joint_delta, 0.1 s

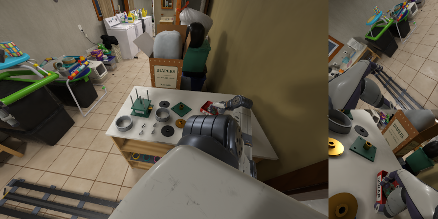R joints -32 17 89 99 57 -79 -40, 62 -697 83, -2 -8 -100, 83 -55 3, 47, tips 15 17 124, 24 78 125, 6 79 125, -10 40 66, -22 39 59. L joints 93 12 -67 83 55 -98 61, 625 -5 405, 0 0 -100, -100 0 0, 96, tips 15 12 123, 21 -106 124, 4 -106 125, -13 -107 122, -28 -104 102. Torso joints 787. Base. Head -58 46. Camera 92 -69 660, 37 -60 -72, -85 -52 0

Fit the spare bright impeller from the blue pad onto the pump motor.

R515399507631442506560473t501521496i499487498m500488498r500500498l501500498 B500500500
